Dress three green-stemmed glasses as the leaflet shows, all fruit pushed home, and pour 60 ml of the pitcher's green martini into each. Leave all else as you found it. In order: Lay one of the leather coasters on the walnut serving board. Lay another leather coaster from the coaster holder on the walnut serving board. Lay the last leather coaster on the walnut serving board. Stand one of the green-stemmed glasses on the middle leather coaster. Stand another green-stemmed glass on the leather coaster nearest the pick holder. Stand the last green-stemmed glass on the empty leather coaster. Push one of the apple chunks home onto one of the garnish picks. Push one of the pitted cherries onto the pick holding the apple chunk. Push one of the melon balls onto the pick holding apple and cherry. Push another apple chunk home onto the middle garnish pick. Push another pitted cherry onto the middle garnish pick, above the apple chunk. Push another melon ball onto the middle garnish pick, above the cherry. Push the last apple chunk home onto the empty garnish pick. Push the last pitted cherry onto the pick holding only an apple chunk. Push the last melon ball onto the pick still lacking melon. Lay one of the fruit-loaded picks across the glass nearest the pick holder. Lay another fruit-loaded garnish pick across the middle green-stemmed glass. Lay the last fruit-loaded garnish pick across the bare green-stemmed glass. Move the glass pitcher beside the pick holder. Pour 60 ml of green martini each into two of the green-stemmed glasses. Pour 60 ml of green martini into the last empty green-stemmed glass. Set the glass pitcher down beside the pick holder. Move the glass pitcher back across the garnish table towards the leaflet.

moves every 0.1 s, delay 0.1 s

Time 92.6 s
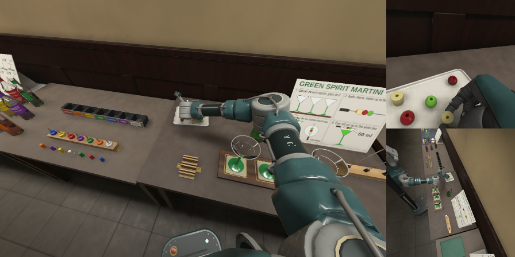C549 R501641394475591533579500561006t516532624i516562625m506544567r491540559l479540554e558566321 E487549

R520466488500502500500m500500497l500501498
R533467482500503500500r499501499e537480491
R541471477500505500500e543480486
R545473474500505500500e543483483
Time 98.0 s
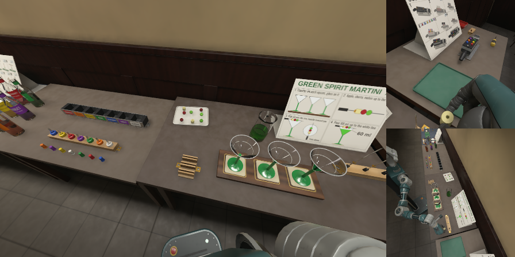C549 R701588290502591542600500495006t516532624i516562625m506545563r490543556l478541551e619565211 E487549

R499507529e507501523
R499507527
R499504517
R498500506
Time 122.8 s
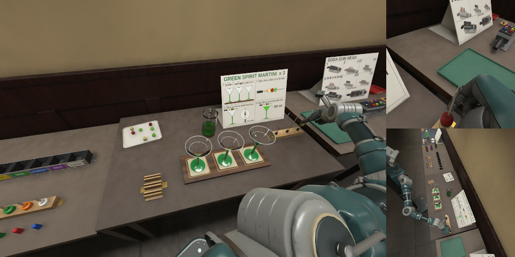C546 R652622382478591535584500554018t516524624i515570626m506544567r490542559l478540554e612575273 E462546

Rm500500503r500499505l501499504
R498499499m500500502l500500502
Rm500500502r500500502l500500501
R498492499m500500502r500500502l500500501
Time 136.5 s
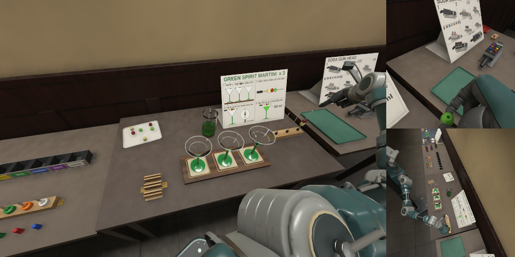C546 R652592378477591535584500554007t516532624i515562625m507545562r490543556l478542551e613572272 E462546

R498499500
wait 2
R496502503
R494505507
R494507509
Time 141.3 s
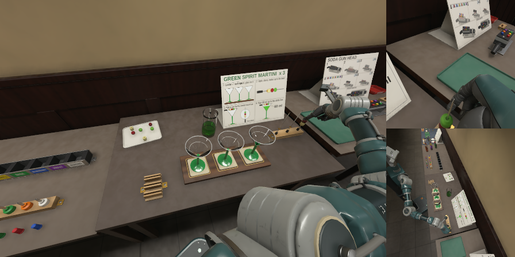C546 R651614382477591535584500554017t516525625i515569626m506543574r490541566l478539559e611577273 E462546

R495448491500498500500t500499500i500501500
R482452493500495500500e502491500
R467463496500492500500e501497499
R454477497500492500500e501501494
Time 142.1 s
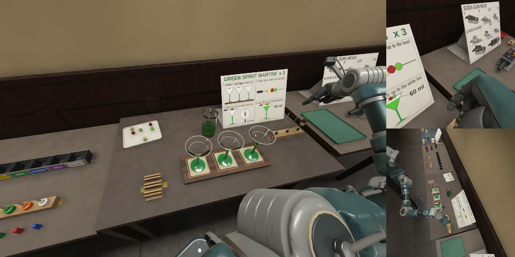C546 R629588378473591532576500564018t515524625i515570626m506543574r490540566l478539559e613573268 E462546

R440500497500494501500e500501499
R440500497500494501500e499501503
R440500497500494501500e499500506
R439500497499493500500e499499509
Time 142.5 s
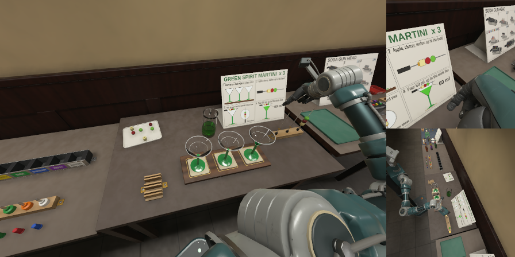C546 R605588377471591531571499570018t515524625i515570626m506543574r490540566l478539559e613574267 E462546

R439500496499493500500e499497512
R439499497500494500500e498495516
R440499496500494500500e498493517
R440499496500494500500e496491522
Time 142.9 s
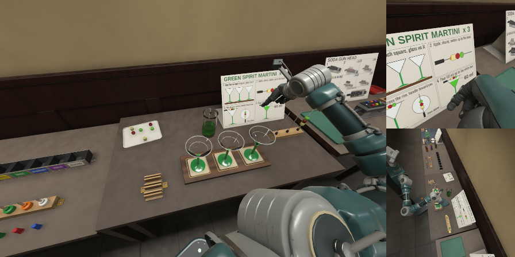C546 R581588375468591528565499576018t515524625i515570626m506543574r490540566l478539559e613573271 E462546

R440500496500494501500e494490526
R440500497500494501500
R440501496499494500500
R441502496500494500500
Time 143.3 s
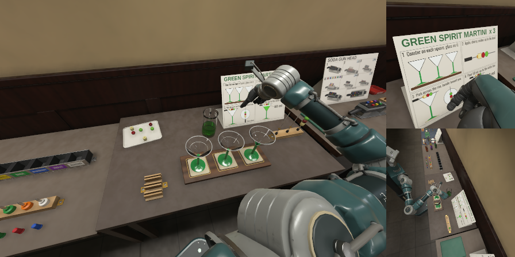C546 R556588374466591525559500581018t515524625i515570626m506543574r490540566l478539559e611569281 E462546

R441504496500495500500
R442507496500496500500
R442510496500496500500
R443512496500496501500
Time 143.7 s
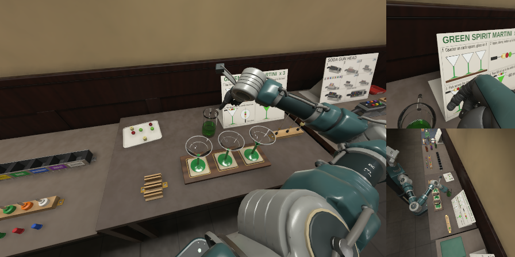C546 R532590372465591522553500585018t515524625i515570626m506543574r490540566l478539559e606560296 E462546

R443514496500497501500
R444517495500498500500
R445519495e460481539
R445521495500499500500e455482538
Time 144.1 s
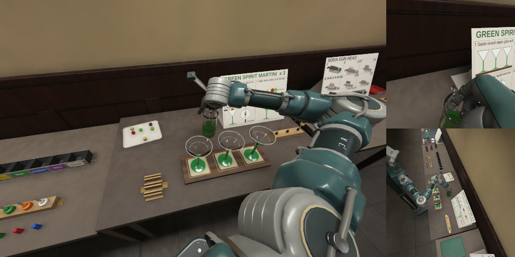C546 R509596371463591521549500587018t515524625i515570626m506543574r490540566l478539559e593552313 E462546

R446521496e452484535
R446524495500499500500
R446523495
R446524495500499501500
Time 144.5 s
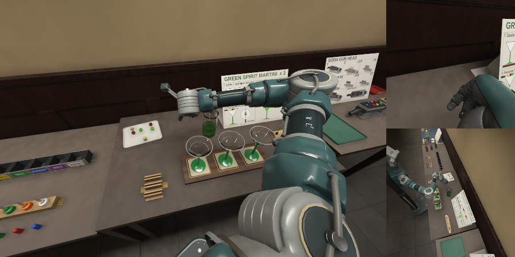C546 R487605369463591520548500588018t515524625i515570626m506543574r490540566l478539559e573546328 E462546

R446524495
R447524495500499500500e443506516
R446523495e443507512
R446523495500499500500e442509507
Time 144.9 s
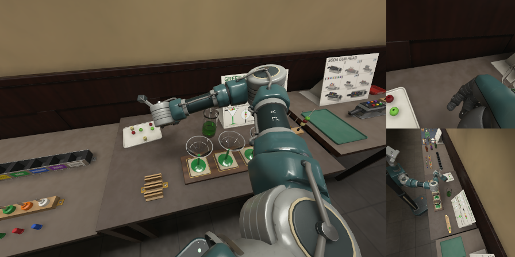C546 R465616368463591520547500588018t515524625i515570626m506543574r490540566l478539559e550547337 E462546

R449522495
R456519496
R467513496
R484507497
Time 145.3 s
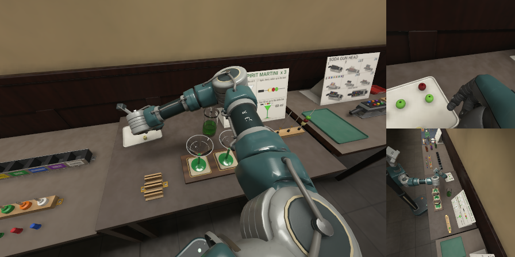C546 R445623366463591519547500588018t515524625i515570626m506543574r490540566l478539559e528550338 E462546

R496501498
hold
R500499499
R498505500
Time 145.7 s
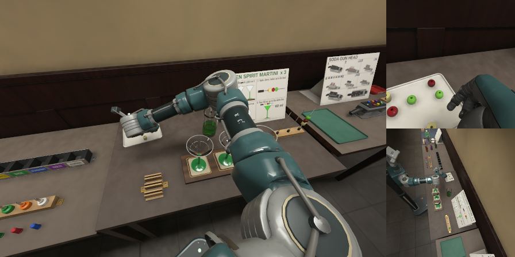C546 R441625366463591519547500588018t515524625i515570626m506543574r490540566l478539559e523552338 E462546

R495516502
R493525503e487512498
R493529503e485514497
R492527503e488514497
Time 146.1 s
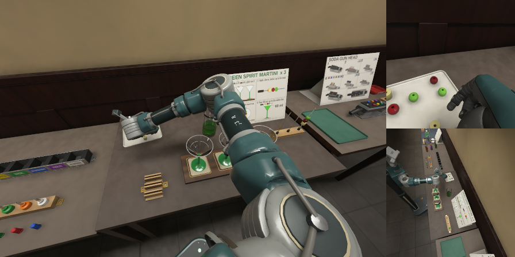C546 R439632367463591519547500588018t515524625i515570626m506543574r490540566l478539559e521556338 E462546

R493525502e490515497
R494516502
R497507501
hold
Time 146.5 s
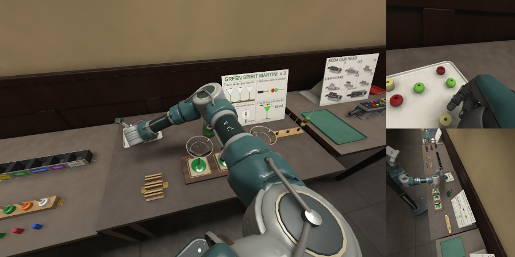C546 R436643368463591519546500589018t515524625i515570626m506543574r490540566l478539559e516562336 E462546

Rt499499500
Rt499506500i500493500
hold
Ri500493500
Rt500505500i500493500
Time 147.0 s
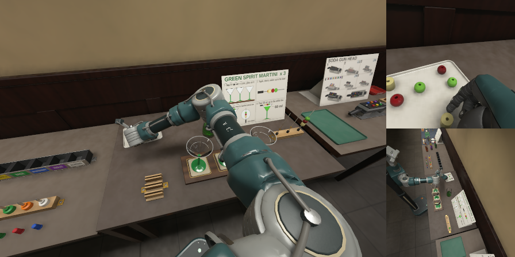C546 R436643369463591519547500588012t515528625i515566626m506543574r490540566l478539559e516562336 E462546

Rt500504500i500493500
Rt500501499i500497499
Rt500506498i501493497m500500499r500500499
Rt501511497i502489496m500500497r500500497l501500498
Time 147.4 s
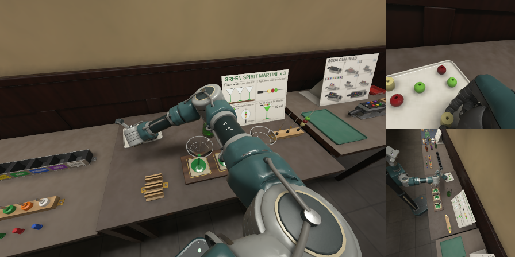C546 R436643369463591519547500588008t515530625i515561627m506543574r490540566l478539559e516562336 E462546

Rt502515496i502487496
Rm500500497r500500497l501501497
Rm500500497r500500497
Rm500500497l500500498
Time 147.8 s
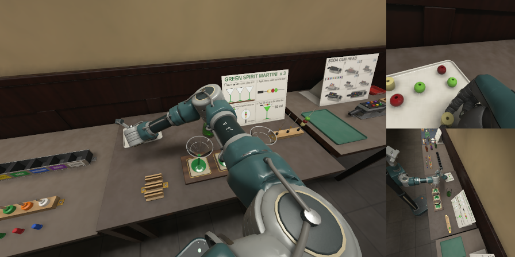C546 R436643369463591519547500588006t515531624i516560626m506544571r490540563l479539557e516562336 E462546

Rm500500497r500500497l500500498
hold
Rm500500497r500500497l500501498
hold
Rm500500497r499501498l500501498
R501499498
Rm500500497r500501499l500501498
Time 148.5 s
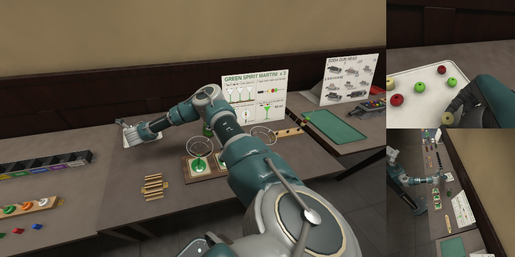C546 R436643369463591519547500588006t515531624i515560626m506544566r490541558l479541553e516562336 E462546

R501500498
Rm500501498r500501499
hold
R500497499
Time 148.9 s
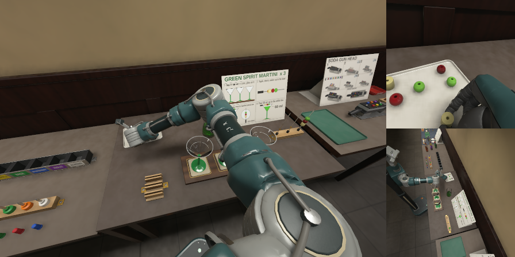C546 R436643368463591519547500588006t515531624i515560626m506545563r490542556l478542551e516562336 E462546

R500487499
R502474499
R512466499e517481504
R525464499e529476506
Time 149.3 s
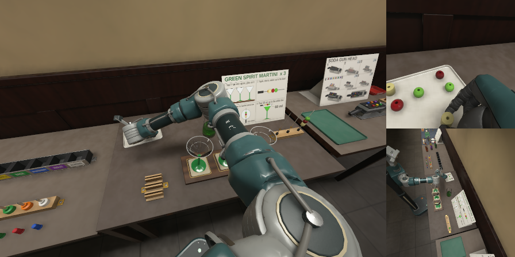C546 R437637369463591519547500588007t515531624i515560626m506545562r490542556l478542551e518560337 E462546

R538465500
R546468500500501500500
R548468500500502500500
R548469499500502500500e551484495
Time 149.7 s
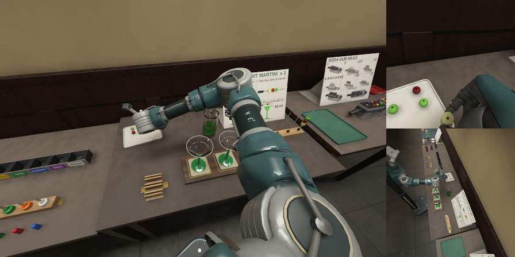C546 R453623369463591520547500588007t515531624i515560626m506545562r490542556l478542551e533551338 E462546

R548469500e553486491
R549469500500501500500e554488487
R550470500500502499500
R549469500
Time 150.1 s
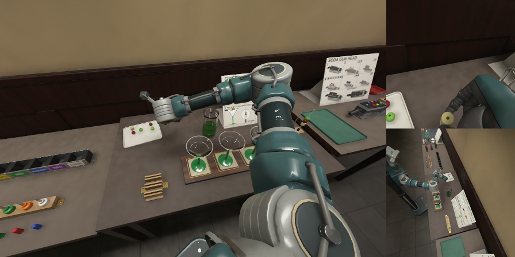C546 R473610369463590521549500587007t515531624i515560626m506545562r490542556l478542551e555545335 E462546

R548470500500502500500
R549470500
R549469500500502500500
R549469499
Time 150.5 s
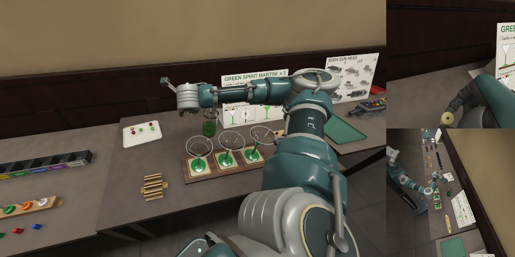C546 R493598370463590522551500586007t515531624i515560626m506545562r490542556l478542551e576545326 E462546

R548470499500502499500
R548471500
R549472500500502500500
R550475500500503500500
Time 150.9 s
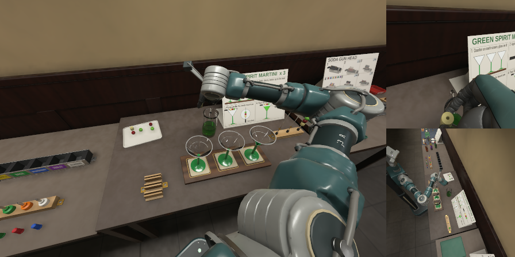C546 R513586371464591522553500585007t515531624i515560626m506545562r490542556l478542551e593551313 E462546

R551479499500504500500
R551483499500504500500
R552487500500505500500e518524469
R553491500500506499500e514524471
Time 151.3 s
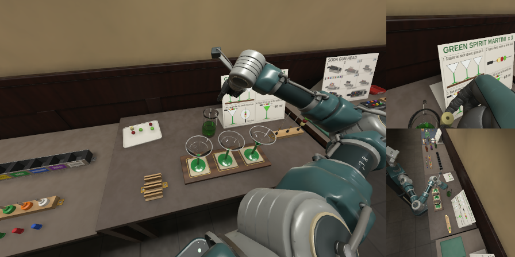C546 R534577371465591524557501582007t515531624i515560626m506545562r490542556l478542551e603559300 E462546

R553496500500507499500
R553500499500508499500
R554504499500509500500
R555507500501509500500e507519472
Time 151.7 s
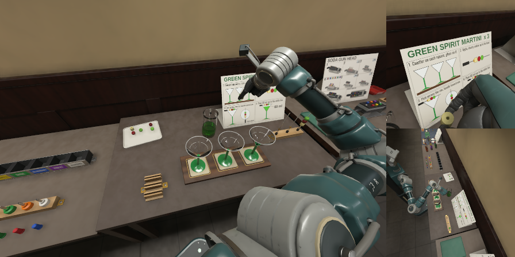C546 R556577372468591527565500576007t515531624i515560626m506545562r490542556l478542551e608568289 E462546

R556509500501509500500e506517472
R555511500500510500500e504515476
R555511500500510499500e503512478
R555511500500510499500e502511481
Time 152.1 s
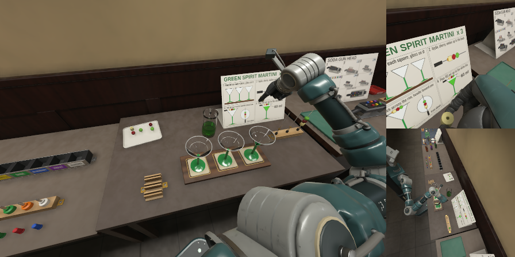C546 R579581373471591531575501566007t515531624i515560626m506545562r490542556l478542551e611575277 E462546

R556511500500510499500
R555511500500510500500
R555511500501510500500
R555511500501510500500e500505491
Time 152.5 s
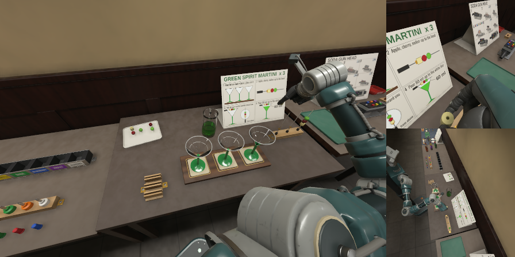C546 R602585374476591535583501556007t515531624i515560626m506545562r490542556l478542551e612578270 E462546

R555511499500510499500e499505496
R554510500500510499500
R548509500500509499500
R541508500500508500500t503513496r500501499
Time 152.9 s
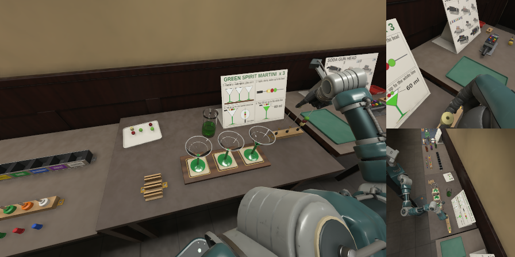C546 R625590374481591538590501544007t515531624i515560626m506545562r490542556l478542551e612580267 E462546

R524504500
R508501500501502499500
R499499500
hold
